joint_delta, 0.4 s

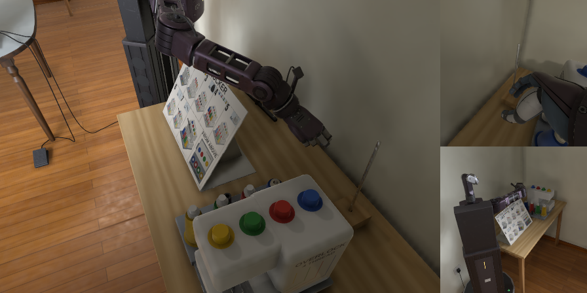R joints 91 67 -106 58 -75 30 -141, 606 -493 224, 36 42 -84, 75 -66 -1, 35, tips 13 15 104, 20 63 105, 5 63 105, -8 34 56, -18 33 49. Torso joints 638. Base. Camera 544 -1100 769, -22 66 -72, 96 29 -2

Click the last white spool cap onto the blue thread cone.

R477483519537622372520499t500500500i500500500m500500500r500500500l501500501 T498 B500500500
